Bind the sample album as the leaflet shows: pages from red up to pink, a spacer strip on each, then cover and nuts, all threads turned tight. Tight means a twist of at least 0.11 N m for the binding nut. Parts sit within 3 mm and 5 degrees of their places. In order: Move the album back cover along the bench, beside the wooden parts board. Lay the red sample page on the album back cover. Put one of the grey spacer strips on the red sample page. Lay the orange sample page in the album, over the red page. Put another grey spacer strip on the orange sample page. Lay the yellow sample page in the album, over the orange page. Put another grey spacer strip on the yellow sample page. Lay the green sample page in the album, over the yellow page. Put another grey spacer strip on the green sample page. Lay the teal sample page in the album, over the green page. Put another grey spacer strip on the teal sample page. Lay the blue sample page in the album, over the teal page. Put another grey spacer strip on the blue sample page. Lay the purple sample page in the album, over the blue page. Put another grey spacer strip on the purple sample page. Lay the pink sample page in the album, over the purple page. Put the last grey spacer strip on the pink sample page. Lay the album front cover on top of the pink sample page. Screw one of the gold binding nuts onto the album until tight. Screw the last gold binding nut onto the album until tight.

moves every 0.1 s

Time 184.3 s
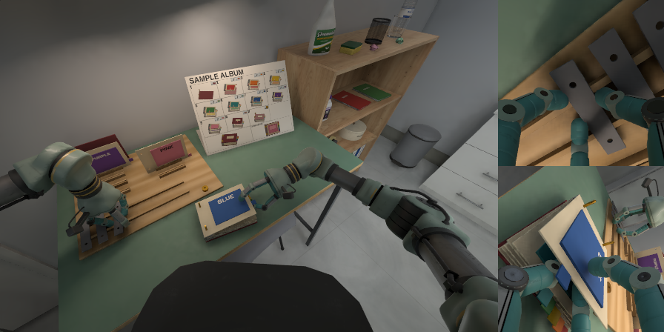C547 R494632334413533463451449571017t500483646i514508647m486508646e590603301 L401638320500600500411500454028t500524647i518488646m482488646e359574263

R517498505
R521498507
R523498508t500498500i503501500m498501500 L501498499
R524495509 L501493499
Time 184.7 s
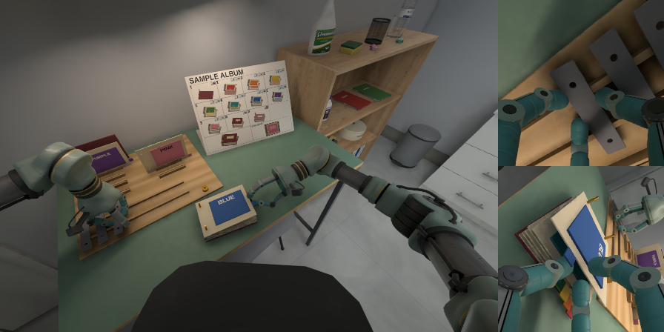C547 R501632337413533463451449571019t500482646i515509647m485509646e592601301 L401638320500600500411500454028t500524647i518488646m482488646e359574263

R525491509t500498500 L500488499
R526484509 L500484499
R525481508 L501483499500501501500
R521481507 L504485499500508501500
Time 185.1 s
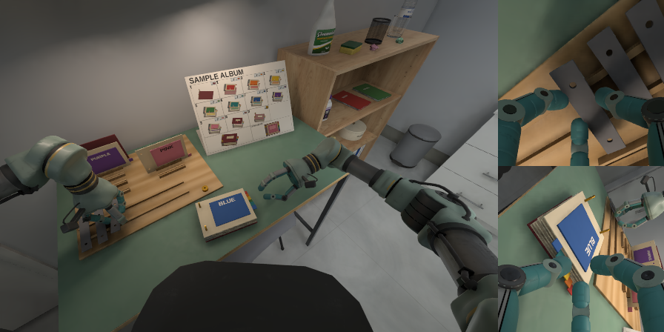C547 R510627340413533463451449571022t500481646i517509647m484509646e595597301 L401633320500600500411500454028t500524647i518488646m482488646e358572263

R515486505 L507487499500518500500
R508491502 L513486499500534500500
R504495500 L519482499500548500500
L527478500500557500500
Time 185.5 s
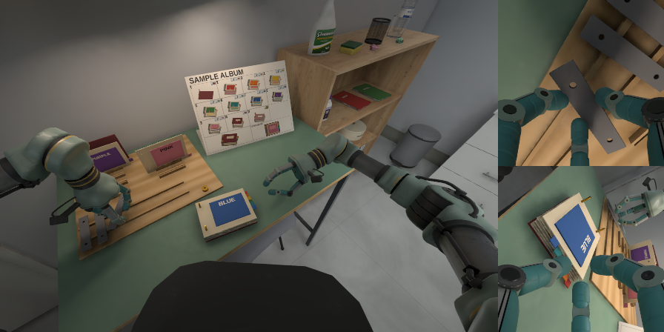C547 R512624341413533463451449571022t500481646i517509647m484509646e597594301 L404629320500600500401500487028t500524647i518488646m482488646e359571265

L532477500500559500500
L536480500500560500500
L538486499500560500500
L541492499500560500500
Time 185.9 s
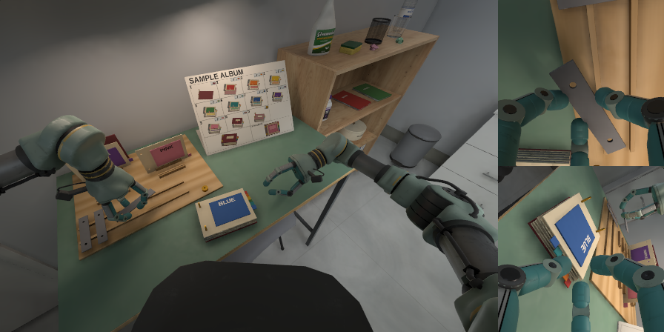C547 R513624341413533463451449571022t500481646i517509647m484509646e597594301 L417622320500600500422500563028t500524647i518488646m482488646e362571274

L543496499500560500500
L544498500500560500500
L544498500500560500500
L543498500500559500500
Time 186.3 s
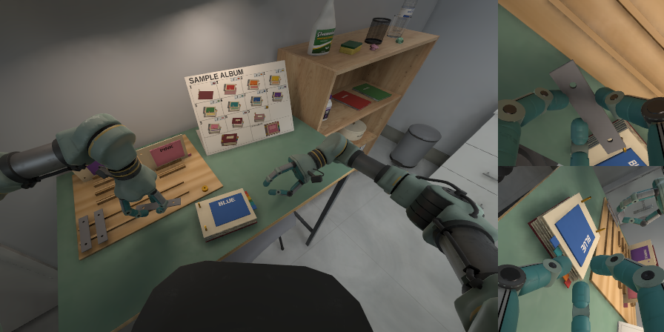C547 R512624341413533463451449571022t500481646i517509647m484509646e597594301 L432622321500600500485500599028t500524647i518488646m482488646e370571287

L543499500500559500500
L543500500500559500500
L543500500500560500500
L540501499500560500500
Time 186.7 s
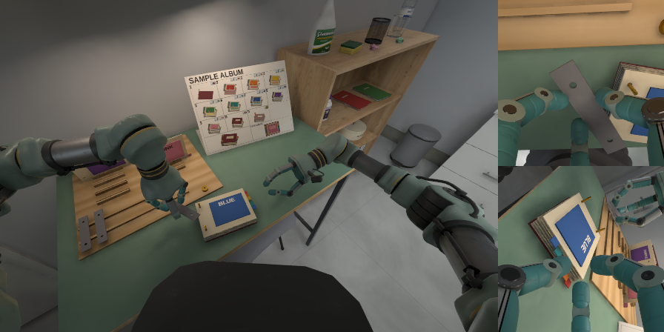C547 R512624341413533463451449571022t500481646i517509647m484509646e597594301 L447622321500600500554500584028t500524647i517488646m482488646e379569299

L535501499500558499500
L525501499500548499500
L517500499500535499500
L508500499500519500500
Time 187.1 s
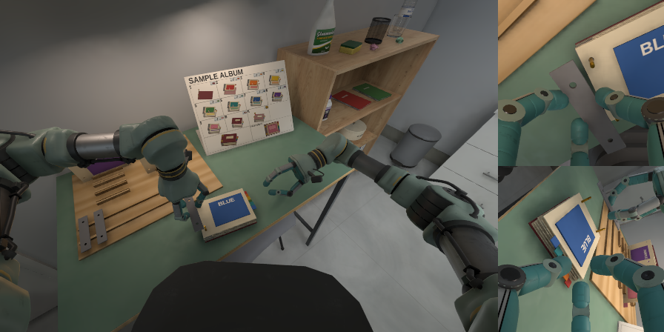C547 R512624341413533463451449571022t500481646i517509647m484509646e597594301 L456623321500600500590500543028t500524647i517488646m482488646e387566306

hold
hold
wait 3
L502501500500501499500
L504503501
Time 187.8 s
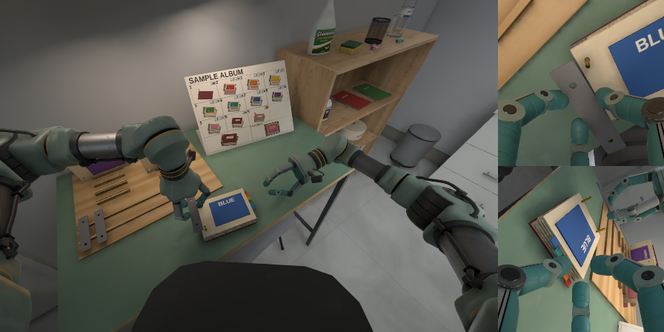C547 R512624341413533463451449571022t500481646i517509647m484509646e597594301 L456623321500600500592500540028t500524647i517488646m482488646e388565307

L507506502500501498500
L509508503
L509508503500500498500
L507506502
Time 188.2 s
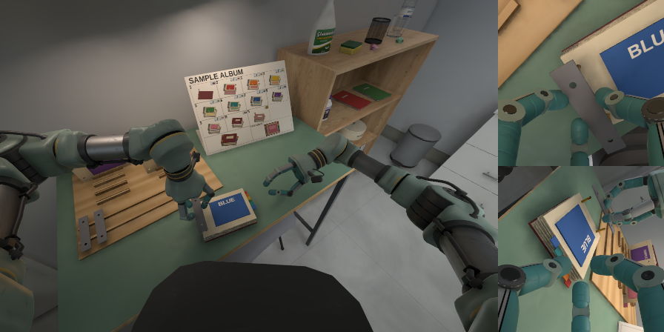C547 R512624341413533463451449571022t500481646i517509647m484509646e597594301 L459626323502600499592499539028t500524647i517488646m482488646e389568308

L504504501
L501503500
L500504499
L500504499
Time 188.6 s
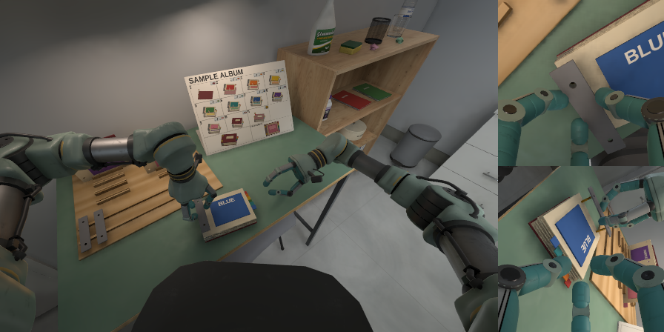C547 R512624341413533463451449571022t500481646i517509647m484509646e597594301 L460628323503600499592498539028t500524647i517488646m482488646e390569308

L500503499
L500503499
L500502499
L500503498
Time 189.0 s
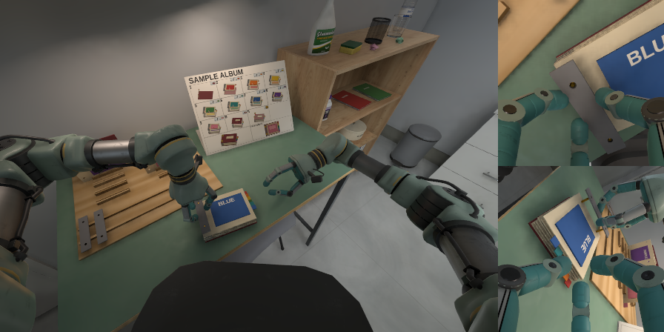C547 R512624341413533463451449571022t500481646i517509647m484509646e597594301 L460630323503600499592498539028t500524647i517488646m482488646e390570308

hold
hold
hold
L500501500
L500505500
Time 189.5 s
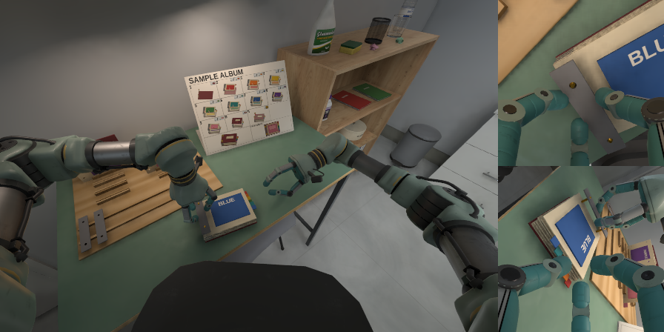C547 R512624341413533463451449571022t500481646i517509647m484509646e597594301 L460630323503600499592498539028t500524647i517488646m482488646e390570308

L500508499
L500508498t500495498i497503498m503503498
Lt500498500i499501500m501501500
Lt500501500i501500500m499500500
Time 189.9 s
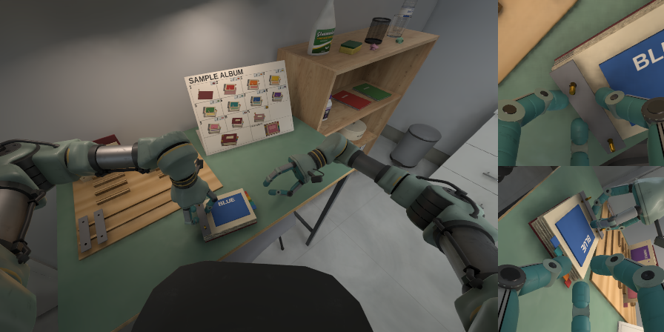C547 R512624341413533463451449571022t500481646i517509647m484509646e597594301 L460633323503600499592498539029t500524647i517488646m482488646e390572308

Lt500502500i502499500m498499500
L501499499t500503500i503498500m497498500
Lt500504500i504498500m496498500
Lt500504499i506498500m495498500
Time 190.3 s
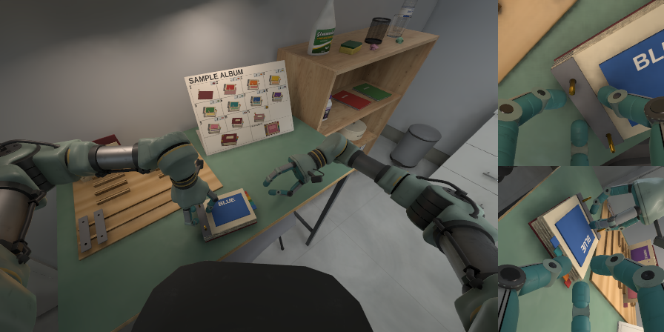C547 R512624341413533463451449571022t500481646i517509647m484509646e597594301 L460633323503600499592498539035t500527647i520486646m480486646e390572308

L500499499m495499500
Li504499500
hold
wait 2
L500498499
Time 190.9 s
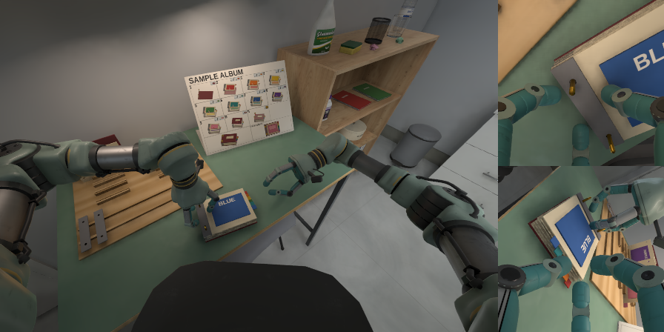C547 R512624341413533463451449571022t500481646i517509647m484509646e597594301 L460633323503600499592498539044t500530646i526485646m475485646e390572308

L499493499
L498486500500498500500t500497500i497502500m503502500
L491476503501495500500t500489500i491506500m509505500
L482469507501490500500t500491500i494504500m506504500
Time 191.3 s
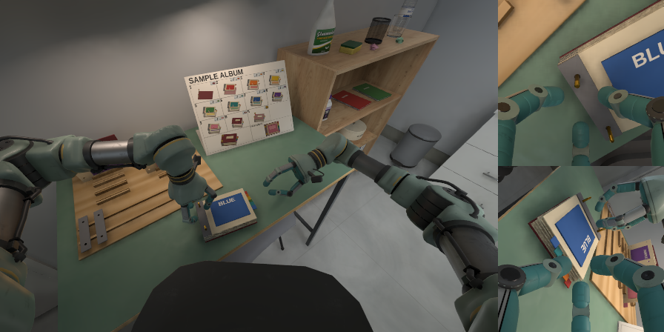C547 R512624341413533463451449571022t500481646i517509647m484509646e597594301 L458628324503600500591498542033t500524646i521487646m479488646e389570307

L468465514501482500500t500497499i496503499m504503499
L456465519500476500500t500498500i498501500m502501500
L446467524501470500500i498501500m502501500
L442469526501467500500t500495499i494503498m505503498
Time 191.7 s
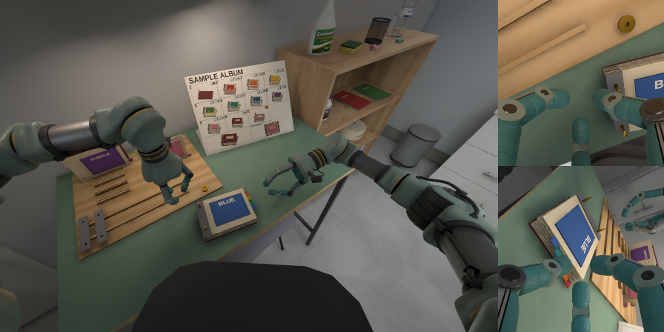C547 R512624341413533463451449571022t500481646i517509647m484509646e597594301 L443617331503600502575497566025t500521646i518489646m482490646e380563300

L440471527501466500500t500498500i498501500m501501500
L440472528501466500500i498501500m502501500
L440473528501466500500t500497499i497502499m504502499
L440476527501466501500t500500501i500501500m500500501
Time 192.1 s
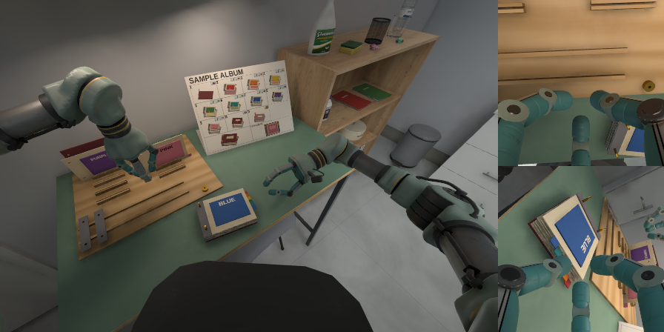C547 R512624341413533463451449571022t500481646i517509647m484509646e597594301 L422607341502600503541496591018t500518645i514491645m486492645e371558290

L439480528501465501500t500497499i496503498m504502498
L438486529501465501500t500502501i502499501m497499501
L436491529501464501500m498499501
L436495529502464501500t500502501i503498502
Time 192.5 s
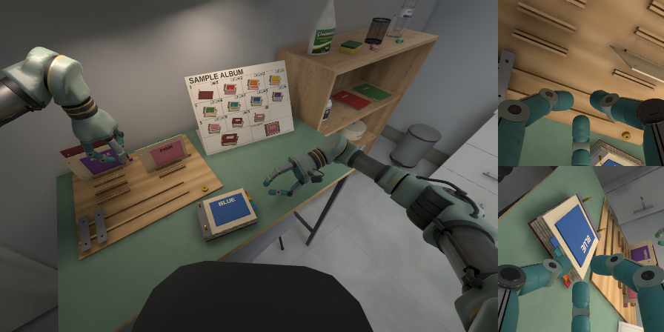C547 R512624341413533463451449571022t500481646i517509647m484509646e597594301 L399603352500600504499496600020t500519646i515491646m484491646e368555286

L436497529502463501500
L437498529502464501500
L442498527501467501500
L450498524501471501500
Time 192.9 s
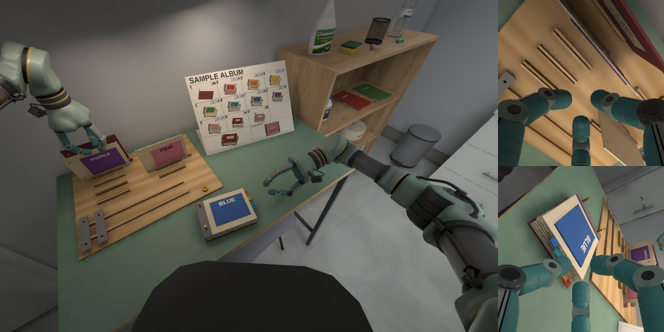C547 R513624341413533463451449571022t500481646i517509647m484509646e597594301 L377603362498600505457495590022t500519647i516491647m484491646e370554288

L463497518501478501500
L476498512501485501500
L488498505
L496498501
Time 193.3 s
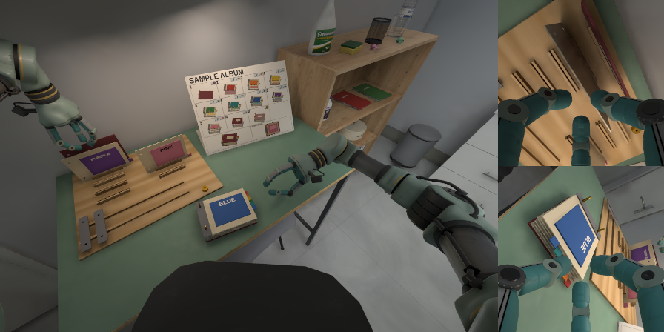C547 R513624341413533463451449571022t500481646i517509647m484509646e597594301 L368603366497600505442494581022t500519647i516491647m484491646e373554292

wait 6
L502498498
hold
hold
hold
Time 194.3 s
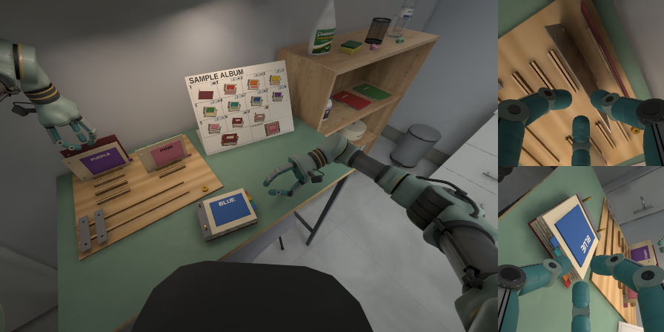C547 R513624341413533463451449571022t500481646i517509647m484509646e597594301 L368603366496600505442494582022t500519647i516491647m484491646e373554292

L501501499
L501504499
L501510500
L500515500
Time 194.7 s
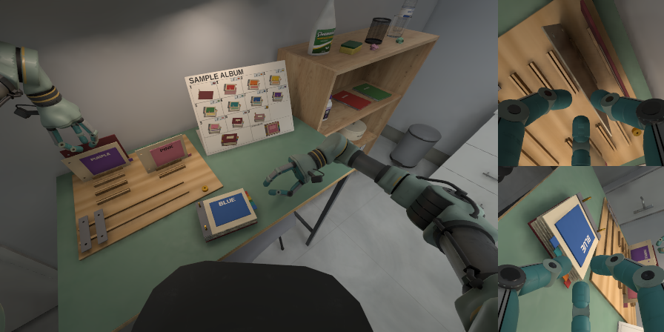C547 R513624341413533463451449571022t500481646i517509647m484509646e597594301 L368604366496600505442494581022t500519647i516491647m484491646e373554292

L500518500
L500518499
L500514499
L501510499t500496500i496502500m503502500
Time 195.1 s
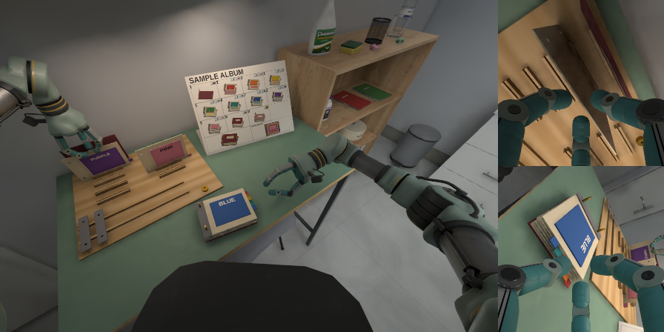C547 R513624341413533463451449571022t500481646i517509647m484509646e597594301 L368611366496600505442494582022t500519647i516491647m484491646e373558292

Lt500495500m504502500
Lt500495500i495502500
Lt500495500i495503500m504502500
Lt500495500i495503500m504502500
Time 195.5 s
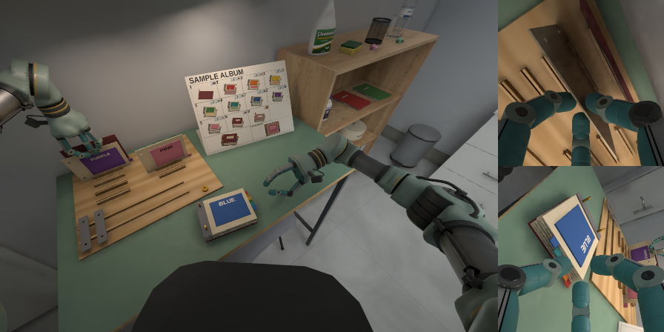C547 R513624341413533463451449571022t500481646i517509647m484509646e597594301 L368613366496600505442494581012t500514647i512493647m488493646e373559292

Lt500495500i495503500m504502500
Lt500495500i495503500m504502500
Lt500500499i499501500m504503500
Lt500501500m505503500
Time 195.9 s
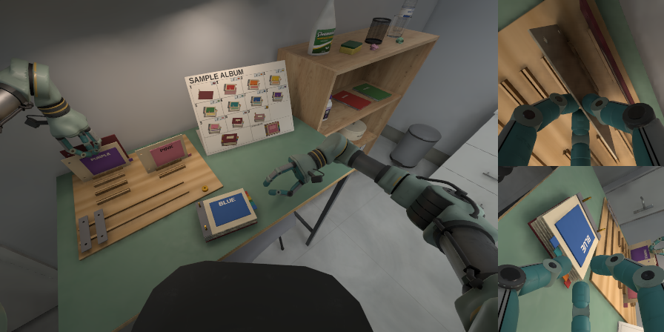C547 R513624341413533463451449571022t500481646i517509647m484509646e597594301 L368613366496600505442494581004t500511647i508495648m492495647e373559292

Lm505503500
Lt500494498i493504497m505503497
Lt500488494i485508491m511507491
Lt500482490i479512485m518511485
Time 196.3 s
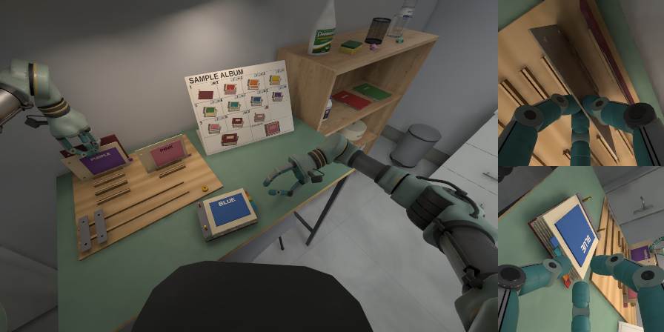C547 R513624341413533463451449571022t500481646i517509647m484509646e597594301 L368613366496600505442494581000t500510646i506496647m494496646e373559292

Li479512485m519511485
Lm518511486
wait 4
L501495498
L501491498
R500498498502499501500 L503481496502500501500
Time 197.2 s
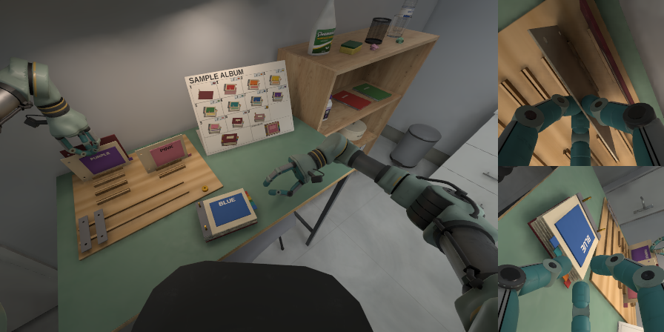C547 R513624341413533463451449571022t500481646i517509647m484509646e597594301 L367612366496600505442494582000t500509646i505496646m495496646e373558292

R498496498505499503500 L505471493505500503500
R495493498510498507500 L510457486511500507500
R493490497514497510500 L515449479515500511500
R491487497519496513500 L524445471518500513500
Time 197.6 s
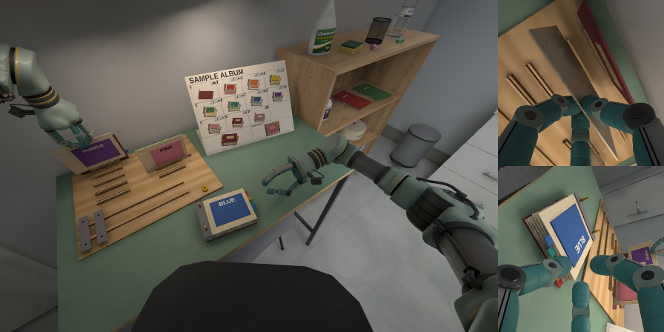C547 R511622341412531464453439564022t500481646i517509647m484509646e597595300 L370600363489598516443481580000t500509646i505496646m495496646e367554284

R489485497522496516500 L532448467518501513500
R488486498524495517500 L544459467513502509500
R487486498524495518500 L555472470
R487485499525495518500 L566485475498502500500
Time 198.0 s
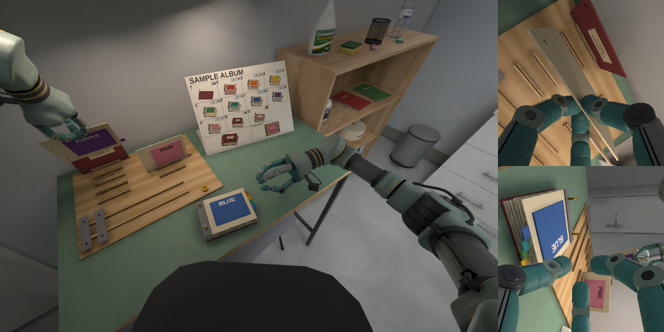C547 R507618341409524466462419545022t500481646i517509647m484509646e596599300 L380585354478592532448461576000t500509646i505496646m495496646e362551276

R487486499525495519500 L572493479493503497500
R488485499525495519500 L576498481489504494500
R488486498525495518500 L577501480486505492500
R487484498525495518500 L576504480484505491500
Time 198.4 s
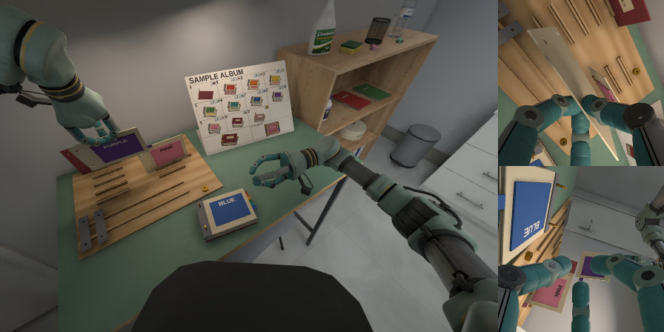C547 R502613341407513466481403516022t500481646i517509647m484509646e592603299 L405583347482595526449469580000t500509646i505496646m495496646e369548286

R487484498524495517500 L575507480483505491500
R488486498522496516500 L574509480482505491500
R490488498519497514500 L574510481482506490500
R493491498514497510500 L575510481481506489500
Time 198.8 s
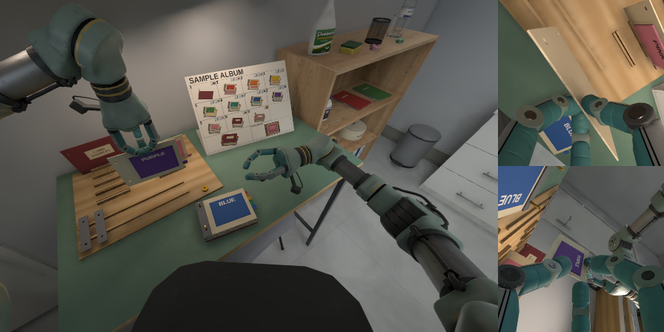C547 R498608341407503463501401487022t500481646i517509647m484509646e587605301 L431586340494600507452491587000t500509646i505496646m495496646e381548301

R495493498510498507500 L574510481482506489500
L568509482483505490500
L559508484485505492500
L544506488489504494500
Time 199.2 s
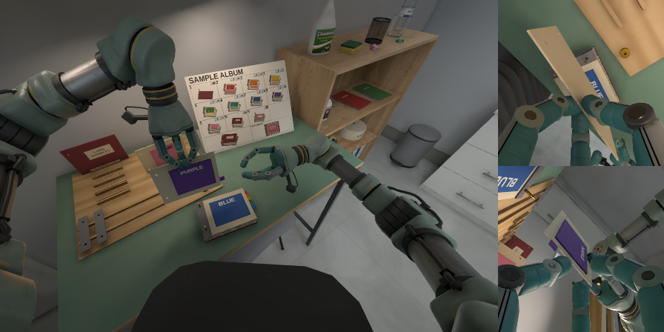C547 R496606340408500461510403476022t500481646i517509647m484509646e585605301 L457590333506599485459516590000t500509646i505496646m495496646e396555313

L530504491493503496500
L515501495496501497500
hold
hold
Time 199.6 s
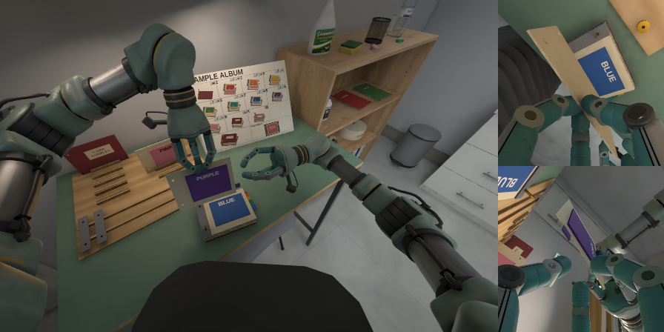C547 R496606340408500461510403476022t500481646i517509647m484509646e585605301 L467592331510597476462526589000t500509646i505496646m495496646e401558316

hold
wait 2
L499499499
hold
hold
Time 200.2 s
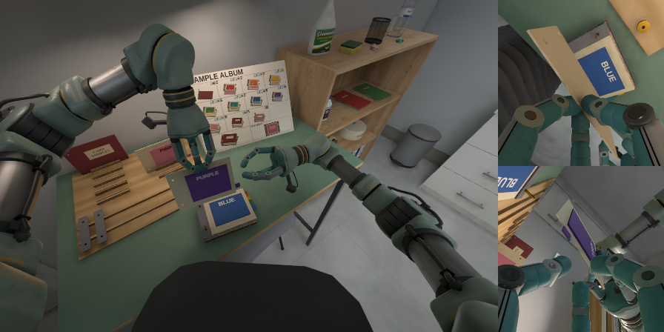C547 R496606340408500461510403476022t500481646i517509647m484509646e585605301 L467592331510597476463526589000t500509646i505496646m495496646e401558316

L500499498
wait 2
R497498497 Lt500480488i476514481m522513482
R493497496 Li475515480m523514481
R486497493500499499500 Lt500480487
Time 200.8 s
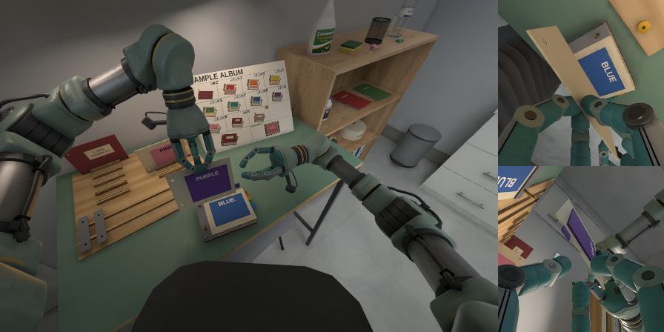C547 R495606340408500461510403476022t500481646i517509647m484509646e584605301 L467592331510597476463526589000t500508646i505496646m495496646e401558316

R482497492
R479498490
R479498490
R480499490
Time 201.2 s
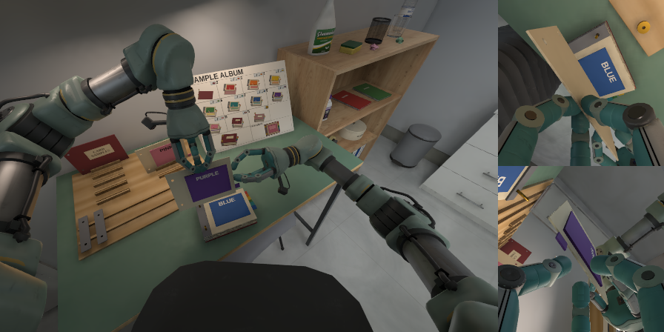C547 R488606337408501460509403476022t500481646i517509647m484509646e582606301 L467592331510597476463526589000t500508646i505496646m495496646e401558316

R482499491
R486499492
R490498494t500504500i496498500m503498500
Ri495497500m504498500
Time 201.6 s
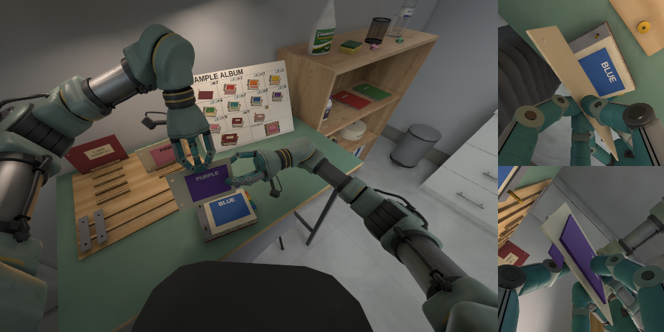C547 R483606335408501460509403476021t500482646i516509647m484509646e579608301 L467592331510597476463526589000t500508646i505496646m495496646e401558316

Rt500505500m504498500
Rt500505500i495497500m504498500
Rt500504500i495497500m504498500
Rt500505500i495497500m504497500
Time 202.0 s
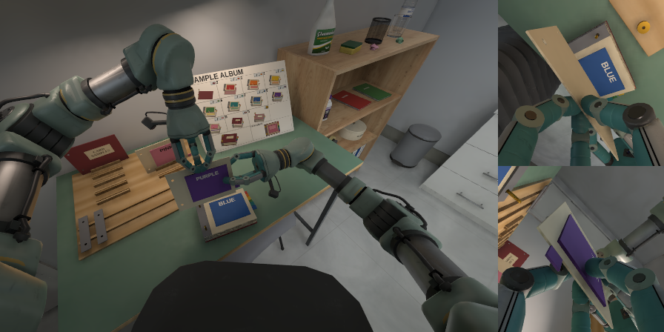C547 R482606334408501460509403476010t500487647i511506647m489507647e579608301 L467592331510597476463526589000t500508646i505496646m495496646e401558316

Rt500505500i499500499m505497500
Rt500506500m500500499
Rt500506499
Rt500504497i492495496m506497497
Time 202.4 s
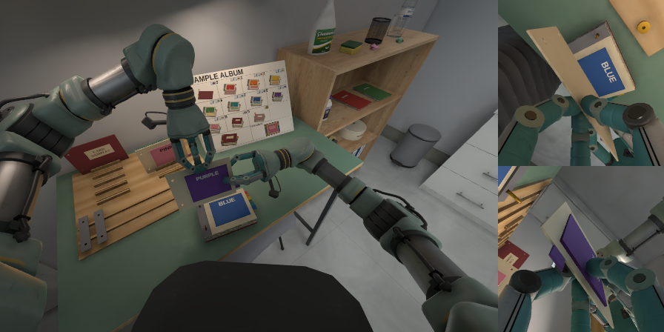C547 R482606335408501460509403476006t500492647i512507647m490505646e579608301 L467592331510597476463526589000t500508646i505496646m495496646e401558316

Rt500511493i482489489m516491491
Rt500517488i473483481m525486483
Rt500520487i472483478m525487481
Rt500519488i472483479
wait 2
Ri473484480 Lt500485491i481512485m518511486
Lt500495497i493504496m507504496
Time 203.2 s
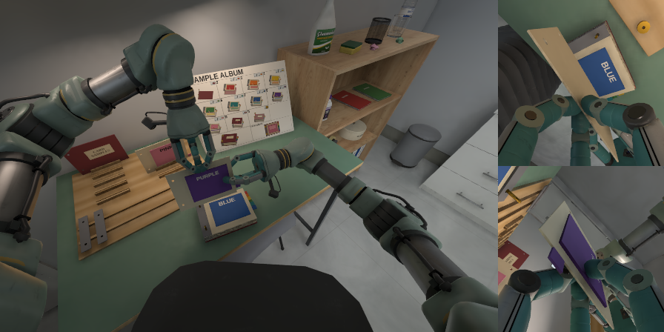C547 R482606334408501460509403476000t500493646i510506647m494502645e579608301 L467592331510597476463526589000t500508646i505496646m495496646e401558316

Lt500501500i501500500m499500500
Lt500502500i502499500m498499500
Lt500502500i502498500m497498500
Lt500503499i503498499m497498499
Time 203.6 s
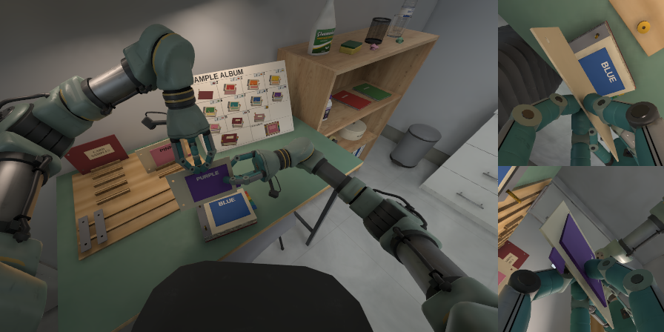C547 R482606334408501460509403476000t500493646i510506647m494502645e579608301 L467592331510597476463526589004t500512647i507495646m492495646e401558316

Lt500507499i507496500m493496500
Lt500508500
Lt500505501i506498501
Rt500519488 Lt500500501
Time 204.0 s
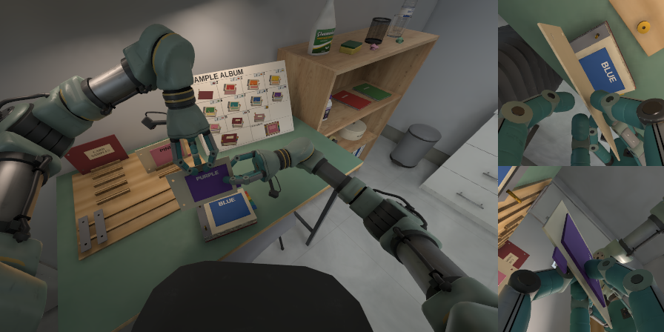C547 R482606335408501460509403476000t500493646i510506647m494502645e579608301 L467592331510597476463526589018t500520646i514492646m486491646e401558316

L500498499
Ri473484479 L500491501
L499483503
L498476504
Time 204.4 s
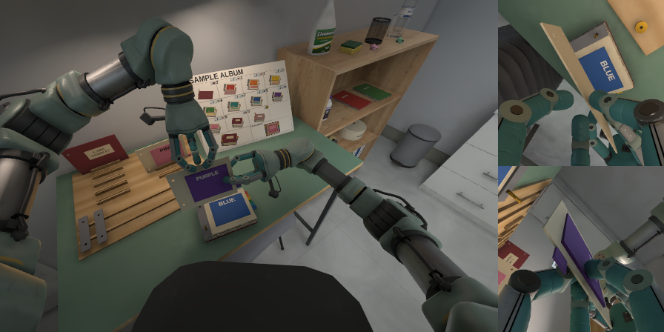C547 R482606335408501460509403476000t500493646i510506647m494502645e579608301 L466588332510597476462526589019t500518647i515492647m485491646e401556316

L498476504
R501500498497500498500 L499482502
R503502498494501497500e499502499
R506504498488502493500
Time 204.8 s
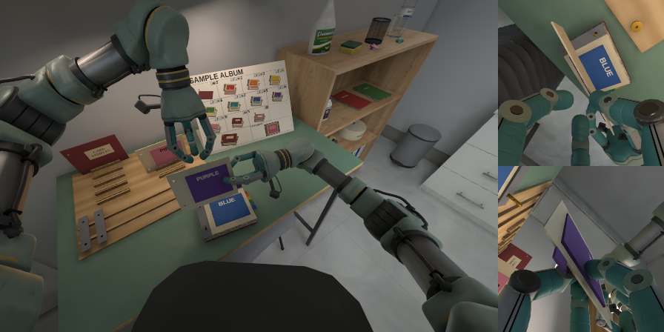C547 R483606334408502461507402481000t500493646i510506647m494502645e579608301 L466583333510597476463526589019t500518647i515492647m485491646e402551316

R509507498482502490500 L499500499500499500500t500504500i504498500m496498501
R512509499476503487500 L495503497500495501500t500512500i511493500m489494501
R513511499472503485500 L488506496499490503500t500512500i511493500m489494500
R514511498470503483500 L475513492498481505500
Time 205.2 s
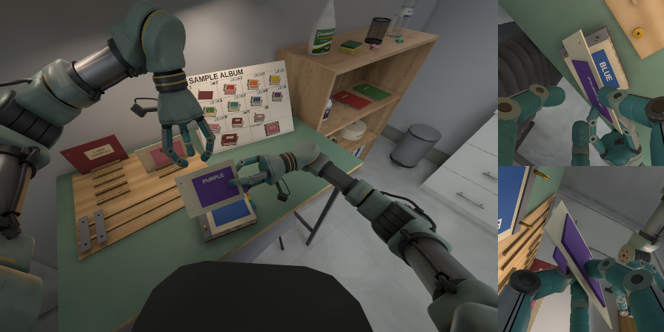C547 R487610335407506463490401510000t500493646i510506647m494502645e583608300 L463585332510597476456526586040t500529647i524486647m477486647e400552315

R513511498468503483500 L463520489498473507500
R514512498468503482500 L450527486497468508500m498499500
R513512498468504483500 L443532484497467508500
R514512499468504482500 L439534484496467508500
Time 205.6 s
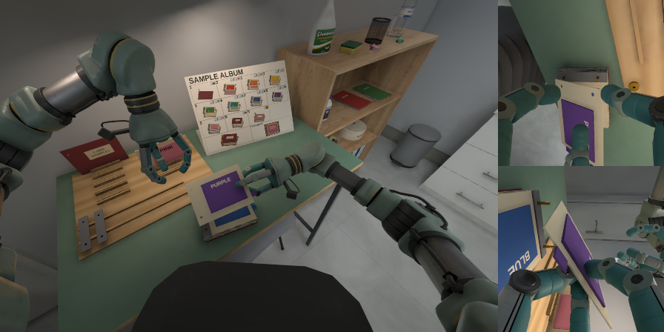C547 R491615334408512464471416547000t500493646i510506647m494502645e588605299 L446595328510597476425523562045t500530647i526485647m474485646e387559306

R513511499469504483500 L438534483497467508500
R513511499472503485500 L439534483497466509500
R512510498476502487500 L439534483497466509500
R509506498482502490500 L439535483496467509500
